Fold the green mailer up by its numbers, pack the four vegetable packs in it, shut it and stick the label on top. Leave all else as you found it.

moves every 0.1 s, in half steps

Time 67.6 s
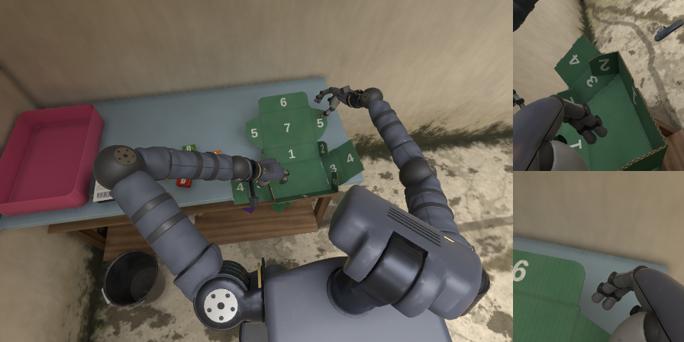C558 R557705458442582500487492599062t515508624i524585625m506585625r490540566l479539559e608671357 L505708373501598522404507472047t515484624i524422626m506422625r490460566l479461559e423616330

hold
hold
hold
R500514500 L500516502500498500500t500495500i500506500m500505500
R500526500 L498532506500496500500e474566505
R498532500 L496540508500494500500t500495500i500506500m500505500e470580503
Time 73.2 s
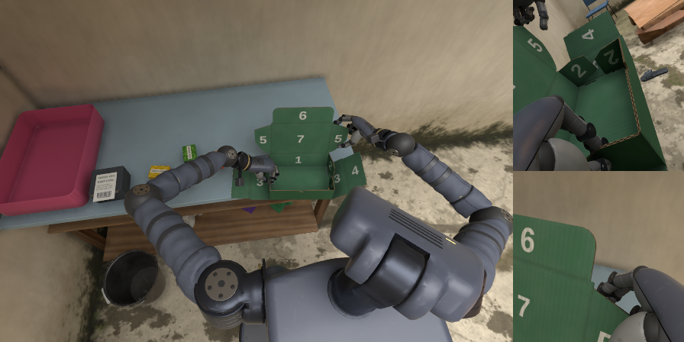C558 R565693412440578518488469594062t515508624i524586625m506585625r490540566l479539559e651680323 L504728386526596491406523477000t513461623i523451625m509448625r490457556l478458550e419660333

L494516504467510482500e527536515
R500502502 L496516504471510483500e531534519
L498518504477508487500e529534515
R502500506i501500500 L502522502482506491500t512469484m496514491e525534511
R509494516 L504526502486506497500t507469484i495518491m496513492e525532511
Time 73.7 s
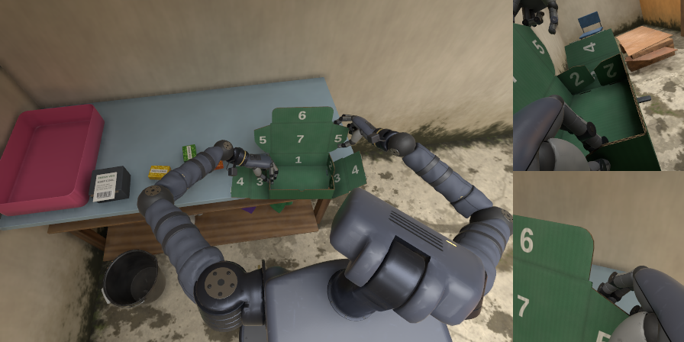C558 R565693412440578518488469594062t515508624i523585625m506585625r490540566l479539559e651679324 L504728386534590474407530479000t512461623i523450626m508448625r491457555l479458549e424667336

R529490525r500500499 L504528502488506499500e520528507
R555490527
R575494523502500502500 L500526500
R583502512506498506500
R570516497514494509500
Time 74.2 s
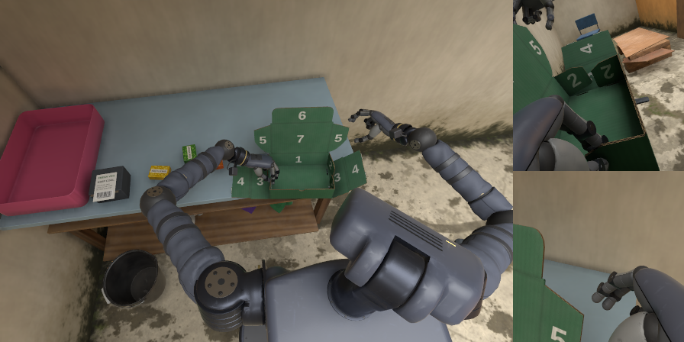C558 R580690416439577519488467593062t515508624i524585625m506585625r490540566l479539559e657674319 L505728386534590474407530481000t510459623i523450625m507446625r491457555l479458549e425669336

R549526482525492515500 L498526500
R533534474529492517500e515532435
R525534475529492517500e493570436
R523532477529492517500e467606437
R525532477531492519500e441626437
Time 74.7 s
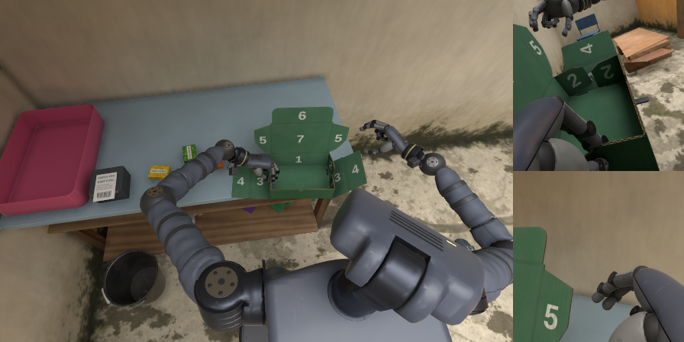C558 R590697408426558534489440579062t515508624i524585625m506585625r490540566l479539559e658687302 L505728386534590474407530481000t510459623i523450625m507446625r491457555l479458549e425669336

R527532475531490519500
R525530475533490518500
R517522477535488516500
R509516482533486516500
R505510486533484514500
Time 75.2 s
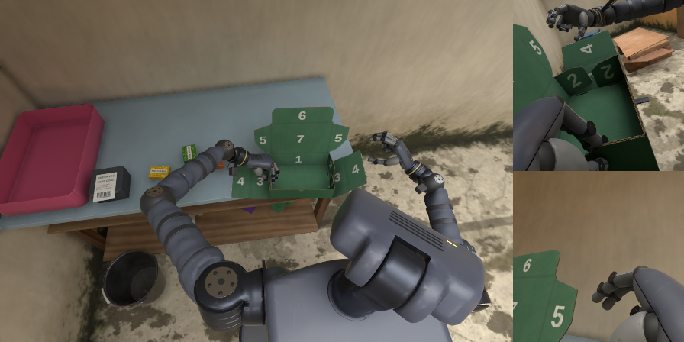C558 R596701401415534540494417556062t515508624i524585625m506585625r490540566l479539559e637712293 L505728386534590474407530481000t510459623i523450625m507446625r491457555l479458549e425669336

R501508488533484512500
R498508492529486511500
R494518494520490509500
R490528496512494505500
R484538501506496502500
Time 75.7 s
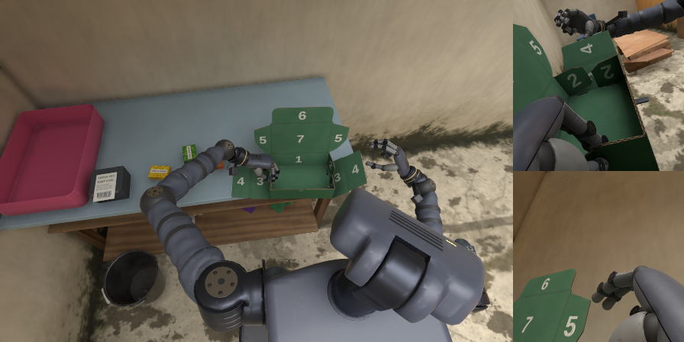C558 R595704397409519538496407538062t515508624i524585625m506585625r490540566l479539559e627718297 L505728386534590474407530481000t510459623i523450625m507446625r491457555l479458549e425669336

R482538503e490504502
R488526505
hold
hold
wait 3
R498506508
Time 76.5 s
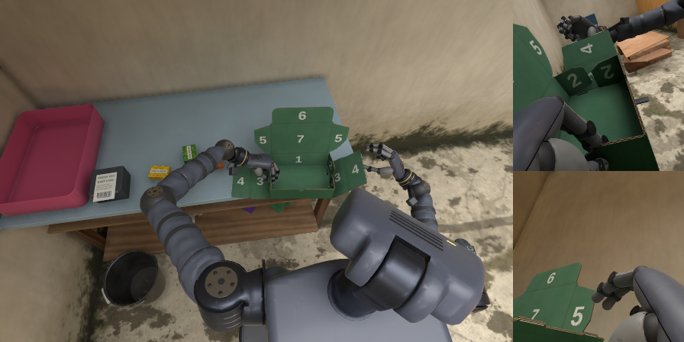C558 R593709397409519537496407537062t515508624i524585625m506585625r490540566l479539559e625719297 L505728386534590474407530481000t510459623i523450625m507446625r491457555l479458549e425669336

R498506510
hold
R500504508
R500504506
hold
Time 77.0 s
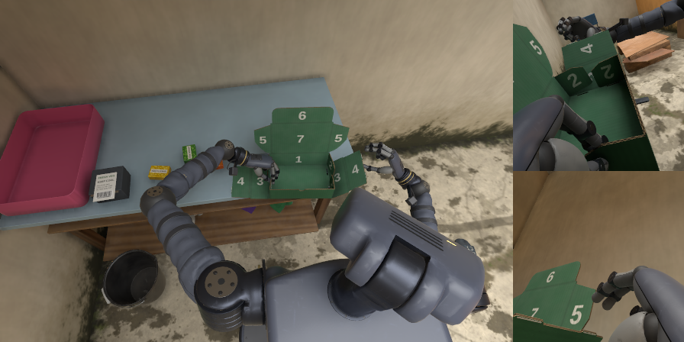C558 R593709398409519537496407537062t515508624i524585625m506585625r490540566l479539559e625719298 L505728386534590474407530481000t510459623i523450625m507446625r491457555l479458549e425669336

R495508486498508500500
R486514451498522498500 L498526500486502499500
R478520419500534496500 L498526500484504499500
R476518407500538498500 L498528502482504499500
R476520411500538498500e433508355 L496528502480504499500e524526509
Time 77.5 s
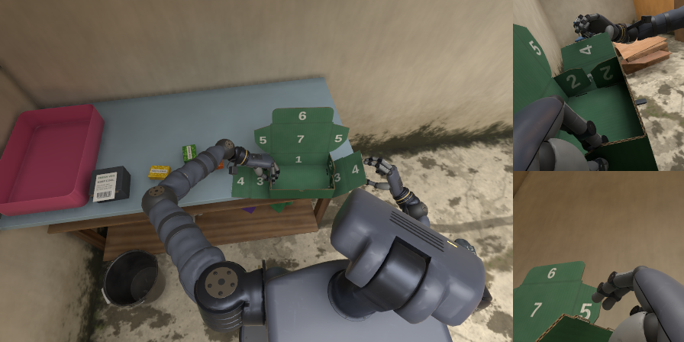C558 R590712385417520553501407537062t515508624i524585625m506585625r490540566l479539559e617724273 L505728386534590472406530481000t510459622i523450625m507446625r491457555l479458549e426669337

R476520417500538498500 L496528502480502499500e522528507
R475514435498532498500 L496530502482502499500e522528507
R472504467498516498500
R472496495500504500500 L498530500
R470494509500500500500 L498530500484502501500
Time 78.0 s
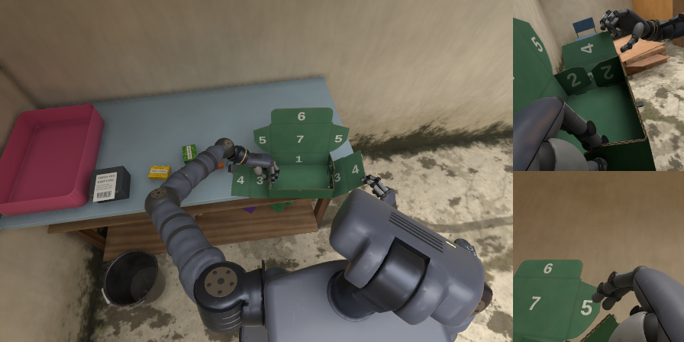C558 R583713369434522572509407536062t515508624i524585625m506585625r490540566l479539559e602722251 L505728387535588469407531481000t509458622i523450625m507446625r491457555l480458549e427672337

R474494511
R484498509
hold
hold
L498530500
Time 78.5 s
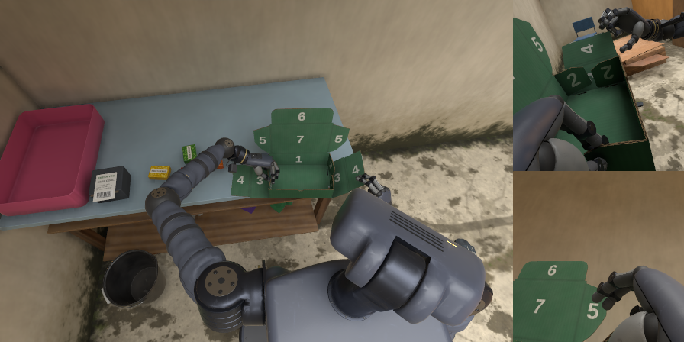C558 R580712369434522572509407536062t515508624i524585625m506585625r490540566l479539559e600723251 L505728387535588468407530481000t509458622i523450625m507446625r491457555l480458549e427672337

Lt509476490i496515493m498513493r499500500
L498532500484502503500t508480492i497513494m498511494
L498534502484502507500t508483494i497512495m499510495
L498534502484502509500t508485495i496510496m499509496
L496536500484500507500t507486495m499508496
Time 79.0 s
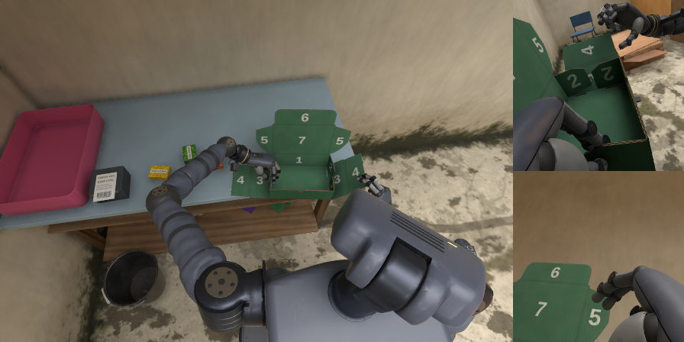C558 R580712369434522572509407536062t515508624i524585625m506585625r490540566l479539559e600723251 L506728387531589468405526481000t509459623i524450626m506445625r491457555l480458548e428671338

Lt507487496i496510496
Lt507488496
Lt507489497m500507497
Li497509497
R502504510 L494534502484502501500
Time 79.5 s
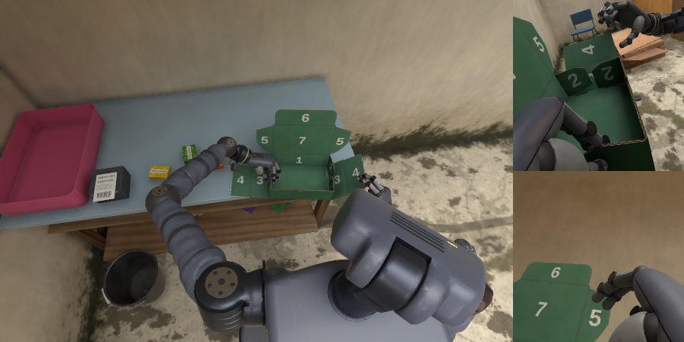C558 R580712369434522572509407536062t515508624i524585625m506585625r490540566l479539559e600723251 L506728387531590468405526481000t509460623i525449626m506445625r491457555l480458548e428670337

R509508516500502500500 L494532502482502501500t507489497
R513510523 L494532502480502501500
R509508532498496500500 L494530502480502499500
R506504538498492500500 L494530502480502499500
R504504540498490500500 Lt508489497
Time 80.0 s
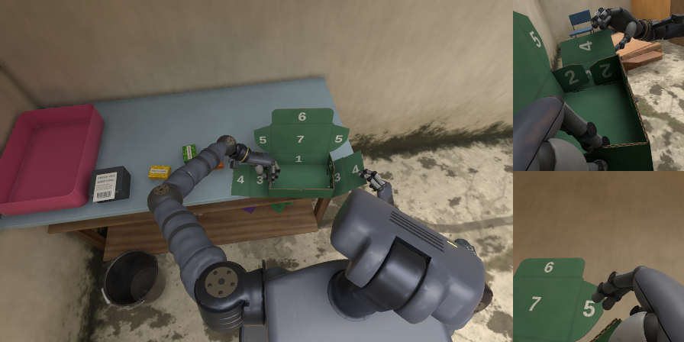C558 R582713375432522570508407537062t516508624i524585625m506585625r490540566l479539559e603724257 L505728387531588464405526480000t508460623i525450626m506446625r491457555l479458548e429671338

R504504540498488500500
R504504540500488500500
R502504538500488500500e530502543
R500504536498490500500
R500502534498490500500
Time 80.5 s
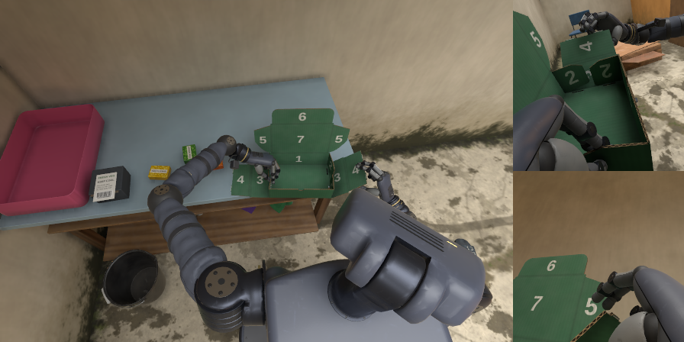C558 R583713382425522563504407537062t516508624i524585625m506585625r490540566l479539559e611725269 L505728387531588464405526480000t508460623i525450626m506446625r491457555l479458548e429671338

R500504534500490498500
R509504526500494498500
R528506507 L498532500482502501500
R540506502498496500500 L496532500480504499500
R541504518498490502500
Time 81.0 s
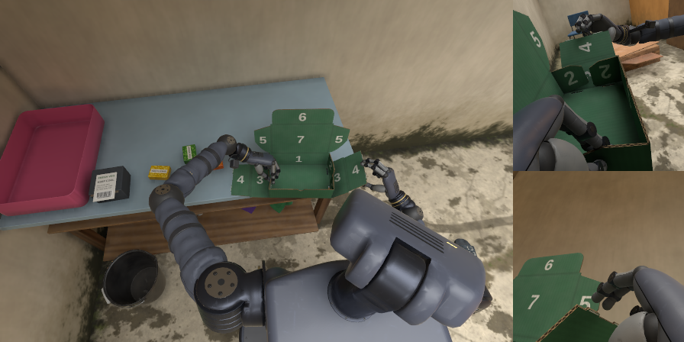C558 R589713385421522557501407537062t516508624i524585625m506585625r490540566l479539559e615725274 L505728387531587463405526481000t508460623i525450626m506446625r491457555l480458548e430671339

R534498540498486504500 L496534502482502499500
R520496551498480504500e537484568 L496534502482502501500
R511494554500476502500
R509496554498476502500
R506498546498482502500
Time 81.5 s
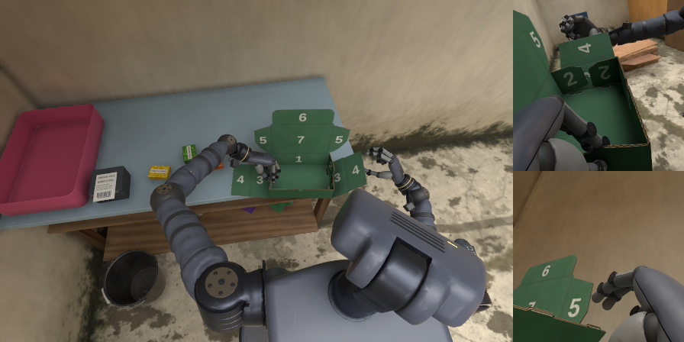C558 R593711396411519541497407537062t516508624i524585625m506585625r490540566l479539559e623720293 L506728387531587462405526481000t508460623i525450626m506446625r491457555l480458548e431671339

R503500526498490502500
hold
hold
R498506508
L496528500486500501500
